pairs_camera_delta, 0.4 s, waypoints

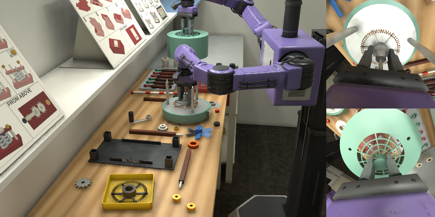R 127 -405 1821, 3 91 41, -74 -25 62, 35. L 103 -41 1601, 3 91 41, -74 -25 62, 43. Base. Camera 704, -3 -91 -41

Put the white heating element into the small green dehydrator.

R: position x=+1 y=-1 z=-1 grip=-10 | L: position x=+0 y=+1 z=-1 rotation rx=+0.1 ry=+0.0 rz=+0.1 grip=+14 | base forward=+0 left=+0 turn_left=+0.0
